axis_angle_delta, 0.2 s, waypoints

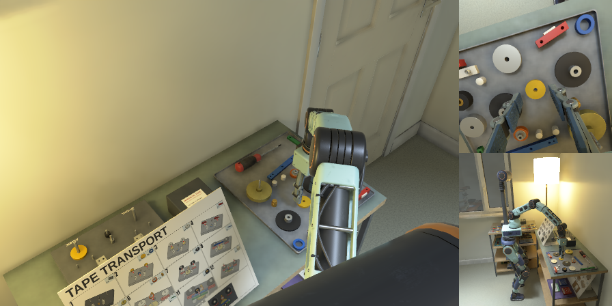R 448 -472 57, 1 0 -100, 2 100 0, 55. Base. Camera -63 259 1056, 55 -46 -70, -65 -76 0

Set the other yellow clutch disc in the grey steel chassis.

position: 0.0 0.1 -0.3
